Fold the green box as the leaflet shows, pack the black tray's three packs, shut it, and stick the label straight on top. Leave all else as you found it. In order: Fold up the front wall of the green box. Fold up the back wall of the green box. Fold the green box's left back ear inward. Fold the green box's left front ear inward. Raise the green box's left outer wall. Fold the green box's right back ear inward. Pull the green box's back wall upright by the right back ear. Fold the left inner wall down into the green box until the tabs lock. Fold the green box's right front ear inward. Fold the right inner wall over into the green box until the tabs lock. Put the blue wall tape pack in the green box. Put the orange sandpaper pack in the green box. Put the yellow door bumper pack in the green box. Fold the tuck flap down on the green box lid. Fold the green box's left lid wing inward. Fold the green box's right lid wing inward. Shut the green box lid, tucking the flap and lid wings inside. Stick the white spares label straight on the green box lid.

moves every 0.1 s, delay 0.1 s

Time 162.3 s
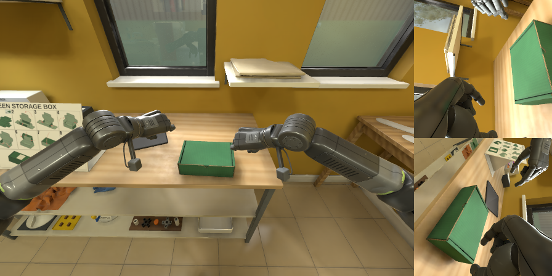C541 R537601350509586551403496523023t515520624i515573625m506544574r490540566l478539559e617579277 L456586362489576564419531450029t515484624i515424626m506456574r490460566l479461559e382583275 E500535

R530491490484511512500t500502500i500499500m500500501 L453460509499471472500i500499500m500500501
R530491490484511512500t500503500i500498500m500500501 L453460508500471473500
R529491490484511513500t500508499i500493499m500500499r500501498l501500499 L453459508500471472500
R529491491484512513500t500501500i500499500m500500499r500501500l501500500 L453460509499471473500
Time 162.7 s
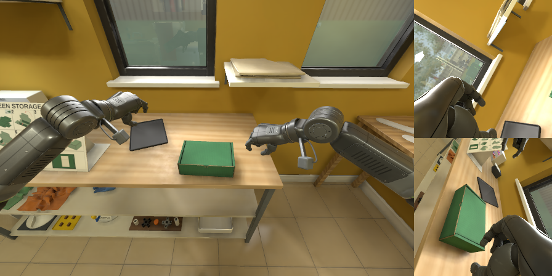C541 R548598345500595530410487540018t515524624i515570625m506543574r490540566l478539559e624576269 L437570366495580560461553425027t515482624i515424626m506456575r490460566l479461559e379582272 E500535

R528492491485511512500t500508499i500493499m500500498r500500499l500500499 L456462508499473474500
R522493493488509509500t499496501i499504501m500500501r500500501l500500501 L465470506500478479500
R515495494491506506500t500496501r500500501 L475479504500484485500
R508497496495503503500 L487489501500492493500
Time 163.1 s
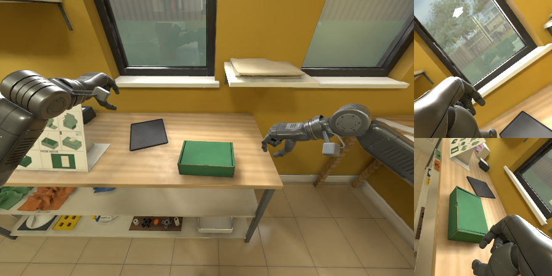C541 R557596342488598514418482554010t515529624i515565625m506543573r490540565l479539559e627575264 L422558369502581558503558419028t515482624i515424626m506456575r490460566l479461559e380580274 E500535

R503498498 L495495500500497498500
hold
hold
hold
